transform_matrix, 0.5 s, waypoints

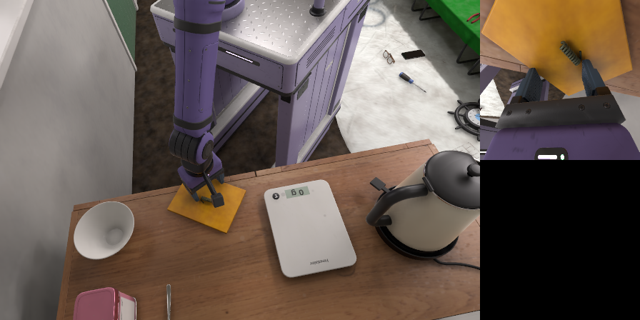R 737 262 20, 0 -1 -100, 96 -29 0, 69. Camera 963 590 713, -41 -36 -84, -57 82 -7
matrix: 0.287 0.958 0.001 0.737 0.958 -0.287 -0.007 0.262 -0.006 0.003 -1.000 0.020; gripper: 0.069

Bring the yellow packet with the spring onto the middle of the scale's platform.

matrix: 0.481 0.877 0.007 0.722 0.877 -0.481 -0.008 0.257 -0.003 0.010 -1.000 0.018; gripper: 0.070
